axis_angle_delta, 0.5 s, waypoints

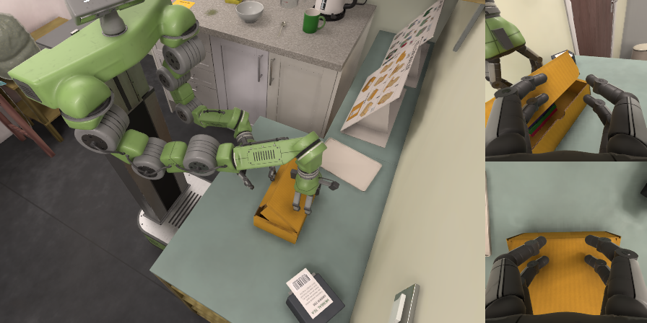R 653 2 121, 14 0 -99, 2 -100 0, 59, tips 18 -38 146, 18 37 146, -18 39 147, -18 -38 146. L 488 -14 143, 71 -67 -21, -70 -65 -29, 59, tips 19 38 146, 18 -37 146, -18 -38 146, -18 38 146. Base. Camera 715 -492 976, -31 50 -81, 88 48 -4

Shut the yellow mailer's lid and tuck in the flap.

right position: -0.6 -0.1 -0.7; rotation: 0.07 -0.98 -0.20 1.8; gripper: 5.9; thumb: 0.0 -0.1 0.0; index: 0.0 0.0 0.0; middle: 0.0 -0.2 0.0; ring: 0.0 0.0 0.0
left position: 0.8 0.0 -2.9; rotation: 0.09 -0.98 -0.19 6.9; gripper: 6.0; index: 0.0 0.0 0.0; middle: 0.0 -0.1 0.0; ring: 0.0 0.0 0.0
base: 0.0 0.0 0.0
